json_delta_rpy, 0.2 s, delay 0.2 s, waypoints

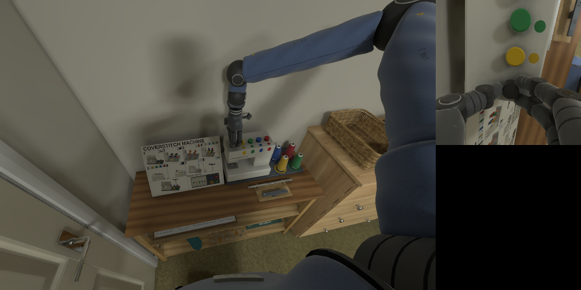R 725 -233 276, 0 0 -100, -100 -4 0, 17, tips 0 -20 176, 15 20 178, -15 19 178. Base. Camera 137 -25 876, 68 -15 -71, -22 -98 0

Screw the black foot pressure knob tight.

{"arm": {"position": {"x": -0.8, "y": -2.1, "z": 0.7}, "rotation": {"roll": 0.1, "pitch": 0.1, "yaw": -44.5}, "grip": 0.01, "thumb": {"thumb_x": 0.0, "thumb_y": 9.0, "thumb_z": -3.6}, "index": {"index_x": 0.0, "index_y": -7.9, "index_z": -1.9}, "middle": {"middle_x": 0.0, "middle_y": -8.1, "middle_z": -2.0}}}
